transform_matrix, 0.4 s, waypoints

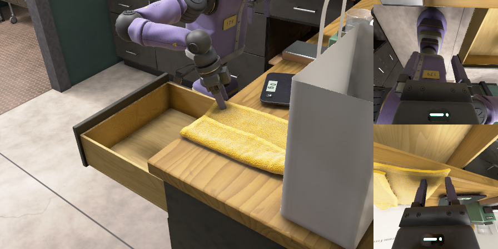R 335 -323 897, 26 19 -95, -59 81 0, 37. L 226 -28 1020, 0 0 -100, 0 -100 0, 68. Camera 975 -1021 1478, -62 54 -57, 69 72 -7
right matrix: -0.764 -0.589 0.264 0.335 -0.557 0.808 0.192 -0.323 -0.326 0.000 -0.945 0.897; gripper: 0.037
left matrix: 1.000 0.000 -0.001 0.226 0.000 -1.000 0.003 -0.028 -0.001 -0.003 -1.000 1.020; gripper: 0.068

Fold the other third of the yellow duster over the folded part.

right matrix: -0.764 -0.589 0.262 0.340 -0.557 0.808 0.192 -0.328 -0.325 0.001 -0.946 0.896; gripper: 0.019
left matrix: 1.000 0.000 0.000 0.226 0.000 -1.000 0.002 -0.028 0.000 -0.002 -1.000 1.019
